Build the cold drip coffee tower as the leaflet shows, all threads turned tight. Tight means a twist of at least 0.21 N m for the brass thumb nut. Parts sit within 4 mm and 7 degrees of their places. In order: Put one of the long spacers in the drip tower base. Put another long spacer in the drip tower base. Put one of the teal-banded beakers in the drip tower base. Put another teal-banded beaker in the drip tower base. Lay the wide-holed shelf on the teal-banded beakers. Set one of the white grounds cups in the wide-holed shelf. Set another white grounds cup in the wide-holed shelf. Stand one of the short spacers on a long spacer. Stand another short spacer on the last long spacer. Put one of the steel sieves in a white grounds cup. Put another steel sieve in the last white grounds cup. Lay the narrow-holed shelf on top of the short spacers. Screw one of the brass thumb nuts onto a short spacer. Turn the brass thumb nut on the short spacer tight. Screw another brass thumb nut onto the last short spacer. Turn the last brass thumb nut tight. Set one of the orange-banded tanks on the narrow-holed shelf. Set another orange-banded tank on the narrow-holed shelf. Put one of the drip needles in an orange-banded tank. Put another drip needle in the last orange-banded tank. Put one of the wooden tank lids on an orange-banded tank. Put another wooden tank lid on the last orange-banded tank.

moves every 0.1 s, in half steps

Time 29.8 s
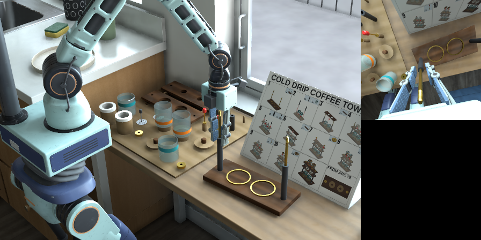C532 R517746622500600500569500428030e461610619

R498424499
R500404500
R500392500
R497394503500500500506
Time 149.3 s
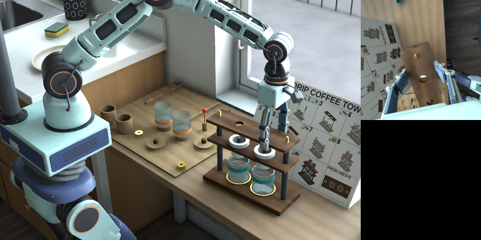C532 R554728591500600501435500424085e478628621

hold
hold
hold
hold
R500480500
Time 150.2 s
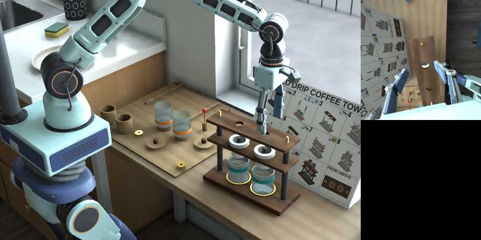C532 R551717600501600500444500417083e472622624

R466484596500464500494
R461494592499464502500
R455496584500464503495
R448496574502462501500
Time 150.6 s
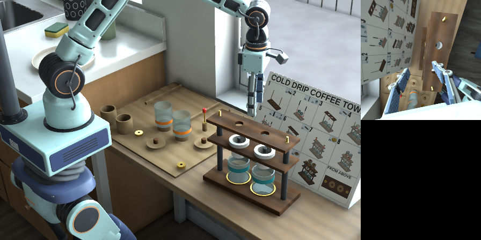C532 R542716620500600500470500405073e462615631

R441496566500462500495
R439494559500462500500
R436496556502462501495
R432496545500462503500
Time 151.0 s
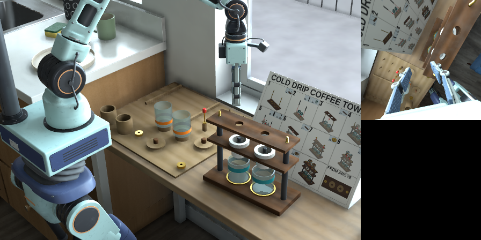C532 R529715632501600500498500400063e451607632

R425496535499462502494
R417498523500464500500
R410502509502464501495
R409514495500464503500
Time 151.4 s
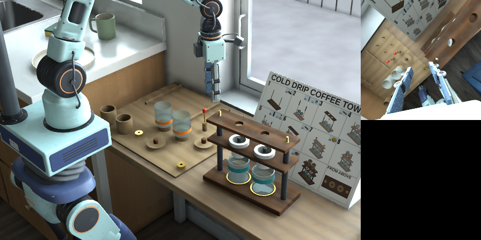C532 R510715636501600500526500404053e438599628

R411534489499466502500
R430564487499476502500
R452590489500484503497
R465602489500488503500e540522530
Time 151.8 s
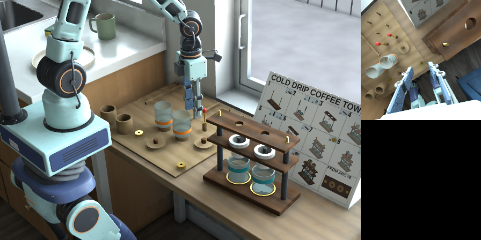C532 R496731634500600500543500410050e434597625

R466604488500490500500
R466602488500490500500
R469600488500490500500
R472598490500492500500
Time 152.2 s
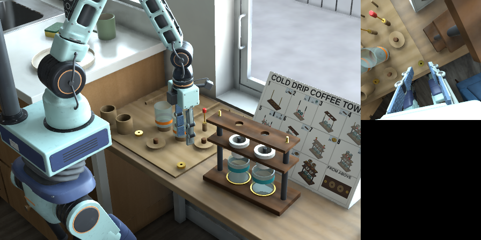C532 R489754632500600500550500413050e447604631

R475590493501492498497
R484568495
R490544497500498500500
R494526498500498500500
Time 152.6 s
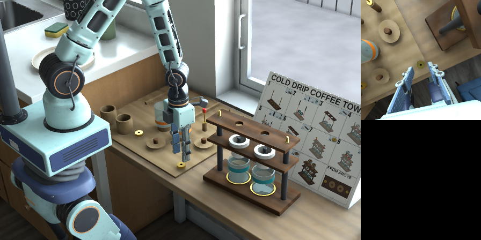C532 R486767631500600500553500415047e460613631

R497516500
R498508499
R500504500
hold
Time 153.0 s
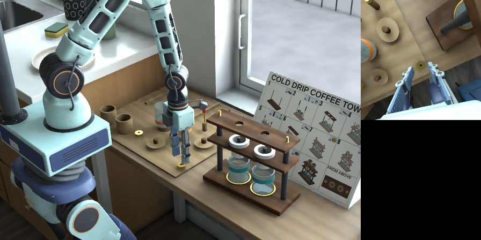C532 R486769630500600500553500415047e462614630

hold
hold
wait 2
R500506500500506500500
R500514500500512500500
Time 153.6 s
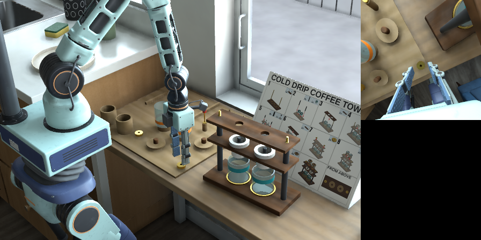C532 R486770630500600500550500414047e462615630

R500522500502516501500
R500528500502518501500
R499528502500512500500
R499522502
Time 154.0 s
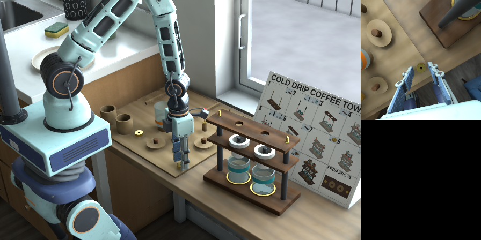C532 R486776631500600500541500409047e467619630

R500514500
R500510500
hold
hold
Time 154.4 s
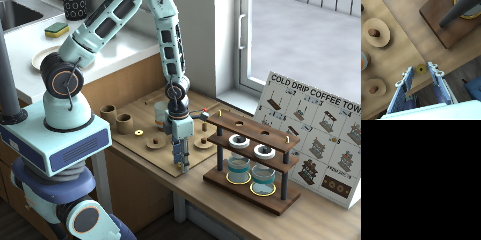C532 R486777631500600500541500409047e469621630

R501498498500502500470
hold
R500500500500500500500
hold
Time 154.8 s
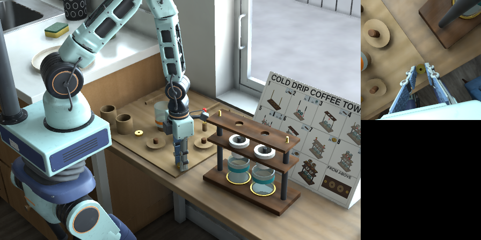C532 R486777630500600500541500409028e469621630

hold
hold
hold
hold
R500478500
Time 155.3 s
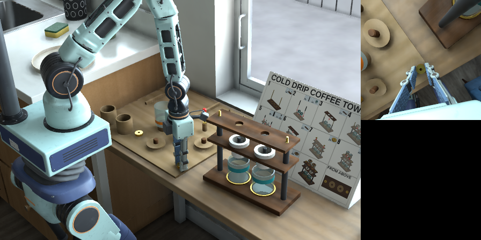C532 R486777630500600500541500409028e469621630

R504452501
R513426506500496500500
R524408509500494500500
R531400510500494500500
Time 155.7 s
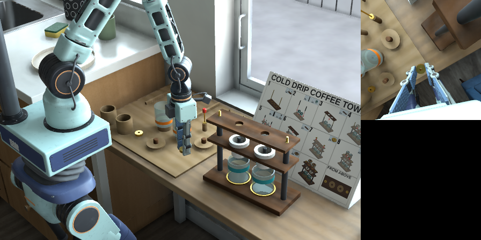C532 R489759632500600501544501410028e456610631

R535398511499492502500
R537400512499492502500
R538398513500492500500
R538398513500492500500
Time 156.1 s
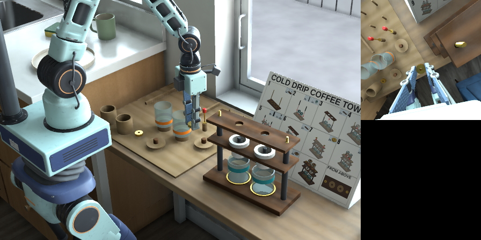C532 R497737634500600501549501413027e442601629

R542398511499492502500
R551406513499490502500e478490495
R564418513498486499500
R583442508498478499500
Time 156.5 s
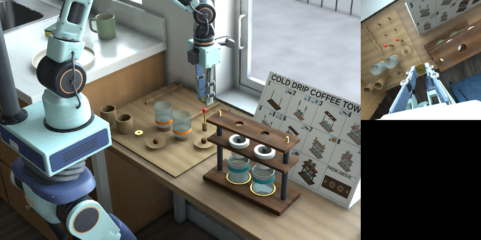C532 R509717637500600500557500418027e436598627

R601466497500474500500
R610484489500470500500
R610490479501468498500
R602494467501468498500
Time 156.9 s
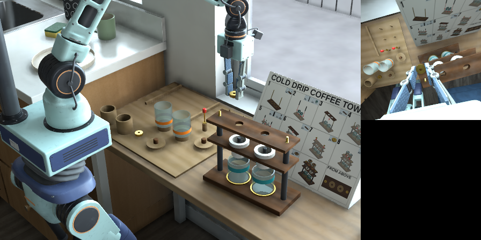C532 R532713633499600500574501433028e451606629

R597494453501466498500
R589494438501466496500
R579494425501468496500
R565494414500470497500
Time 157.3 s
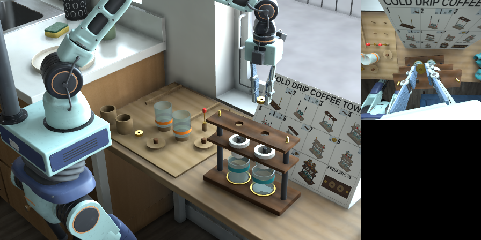C532 R551712619499600500588500453028e466615623

R554494405501472498500
R543494399501474498500
R535496397500474497500
R528502399498476499500
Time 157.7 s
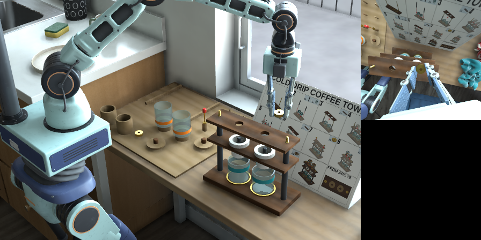C532 R560711597500600500596500472028e474622612

R523506408498480499500
R517514434500486500500
R510518459500490500500
R505518481
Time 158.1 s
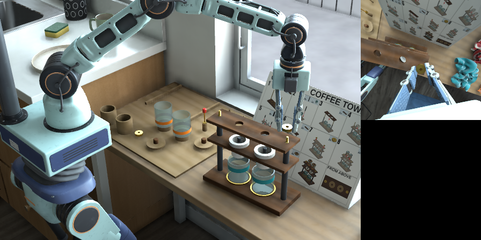C532 R563715584499600500598501482027e479628603

R502512494
R500508497
R498506499
hold
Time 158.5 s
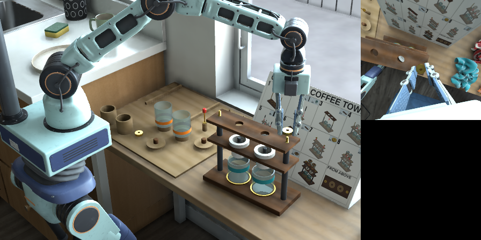C532 R563716583500600500598500482027e479628603

hold
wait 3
R502502501
R503506500
R501510498
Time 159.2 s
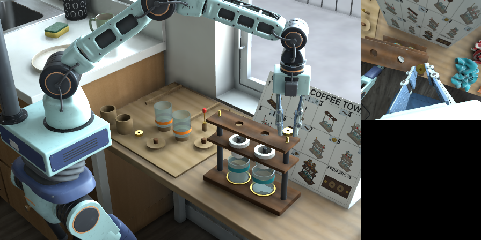C532 R563717583500600500598500482027e480628603

R500512500
R500512500
R500510500
R500510500
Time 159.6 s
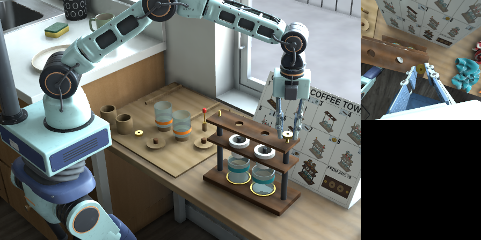C532 R563720583500600500598500482027e480629603

R500510500
R500512500
R500512500
hold
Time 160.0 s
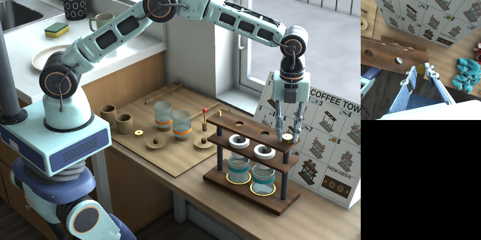C532 R563722583500600500598500482027e480630603

R500500500
hold
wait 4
R500500500500542500500
R500500500500586500500
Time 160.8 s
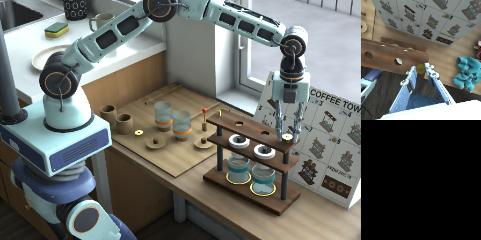C532 R563722583500600500595500470027e480630604

R500500500500602500500
R500500500499604502500
R500500500499604502500
R500500500499604502500
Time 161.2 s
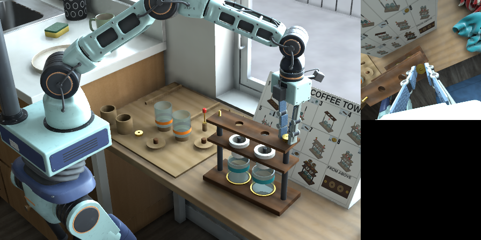C532 R563722583500600500547500412027e481631608

R501500498499604502500
R501500498499602502500
R500500500500604500500
R500500500500604500500e505512525
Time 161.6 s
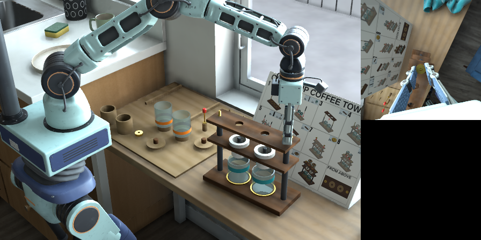C532 R563722583500600500470500405027e482632612

R500500500500604500500
R500500500500602500500
R500500500499604502500
R500500500499602502500
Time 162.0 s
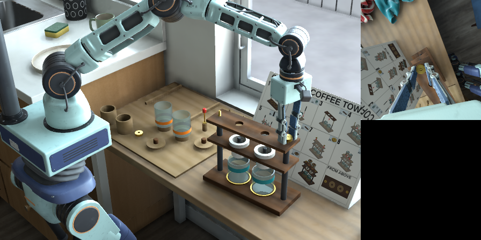C532 R563722583500600500411500454027e483635616

R498500499500602500500
R498500499500604500500
R500500500499604502500
R500500500499604502500e506518518
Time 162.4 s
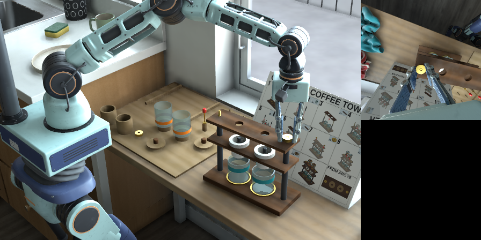C532 R563722583500600500405500530027e484637619

R500500500500604500500
R500500500500604500500
R500500500499604502500
R500500500499596502500e507520513
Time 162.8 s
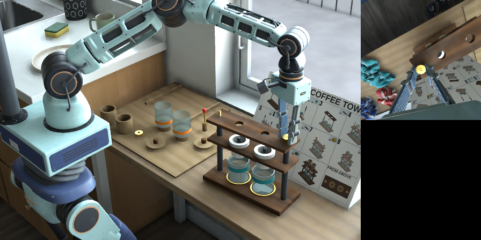C532 R563722583500600500454500589027e485640623

R500500500500558500500
R500500500500520500500
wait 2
R500500500500500500511
hold
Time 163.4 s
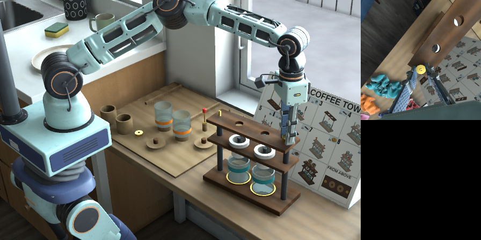C532 R563722583500600500479500598027e485642624

hold
hold
hold
hold
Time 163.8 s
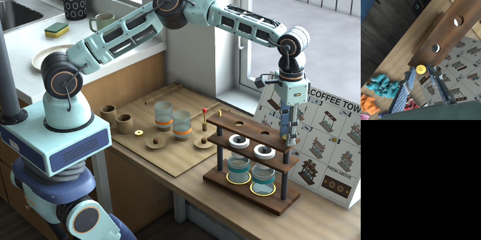C532 R563722583500600500479500598038e485642624

R500500500502494501500
R500500500500456500500
R501502498500416500500
R501500498500400500500
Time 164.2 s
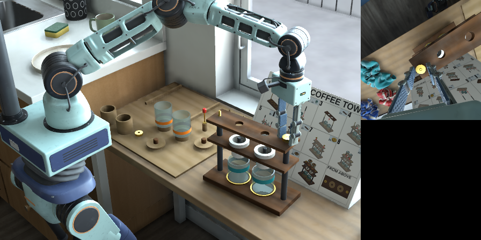C532 R563722583500600500441500580038e485641622

R500500497500398500500
R499500502500396500500e496488492
R500498500500396500500
R500500500500396500500
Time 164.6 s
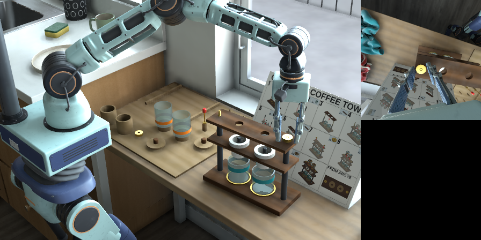C532 R563722583500600500401500514038e484638620

R498500499501396498500
R500500500501396498500
R500500500500396500500
R502500501500394500500e497494487
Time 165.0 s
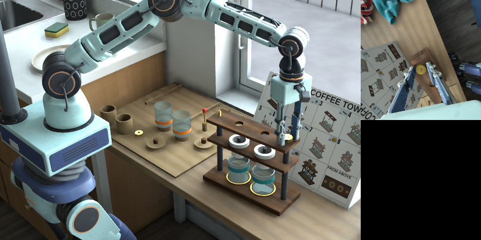C532 R563722583500600500420500440038e483635616

R500498500500396500500
R500500500500394500500
R500500500500396500500
R500500500500396500500
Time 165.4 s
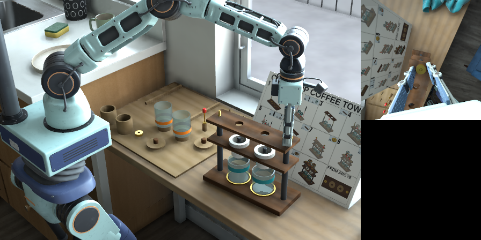C532 R563722583500600500488500401038e482633612

R500500500500396500500
R500500500500396500500
R498500499500396500500
R499498502501396498500
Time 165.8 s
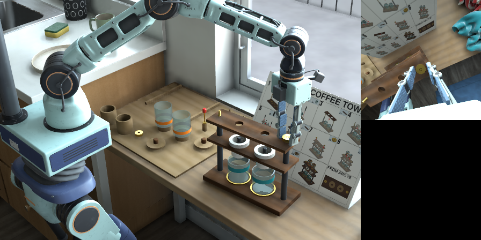C532 R563722583500600500562500421038e481631607

R500500500501396498500
R500500500500394500500e497496485
R500500500500396500500
R499500502500396500500
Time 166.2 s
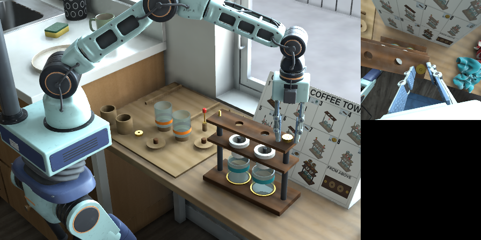C532 R563722583500600500599500489038e480629603

R500500500500394500500
R500500500500396500500
R500500500501398498500
R500500500501412498500
